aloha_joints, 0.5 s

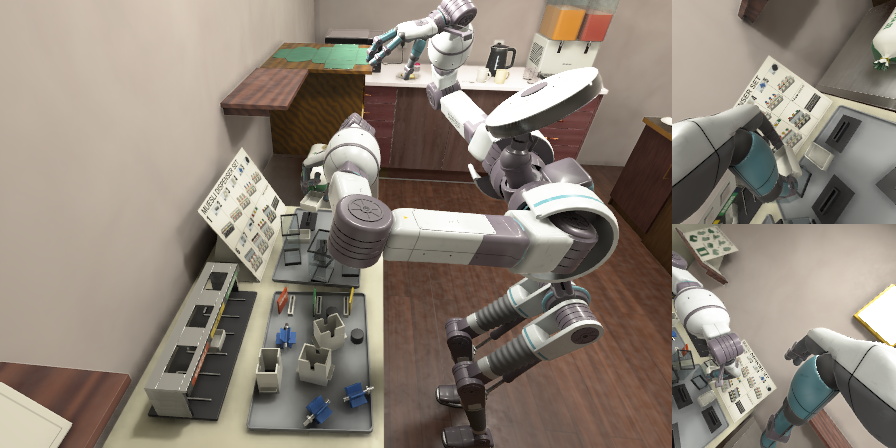R joints 131 74 -33 128 -84 92 -155, 462 -306 566, 48 -1 -88, 78 46 42, 119, tips 21 -14 152, 30 130 154, 6 130 155. L joints 129 18 -88 109 61 -93 67, 678 -120 213, 9 24 -97, -95 32 -1, 31, tips 22 -23 153, 22 -93 155, 9 -56 79. Torso joints 424. Base. Camera 535 927 867, 6 -80 -59, -100 -8 1
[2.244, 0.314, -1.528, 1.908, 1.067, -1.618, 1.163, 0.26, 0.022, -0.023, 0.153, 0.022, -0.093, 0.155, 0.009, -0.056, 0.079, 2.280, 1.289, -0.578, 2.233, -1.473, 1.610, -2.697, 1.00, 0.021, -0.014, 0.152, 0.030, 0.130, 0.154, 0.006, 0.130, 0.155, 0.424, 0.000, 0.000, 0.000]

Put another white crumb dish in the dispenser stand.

[2.264, 0.597, -1.440, 2.001, 1.180, -1.462, 0.783, 0.13, 0.023, -0.047, 0.148, 0.025, -0.070, 0.150, 0.009, -0.056, 0.078, 2.279, 1.289, -0.579, 2.234, -1.473, 1.610, -2.697, 1.00, 0.021, -0.014, 0.152, 0.030, 0.130, 0.154, 0.006, 0.130, 0.155, 0.425, 0.000, 0.000, 0.000]
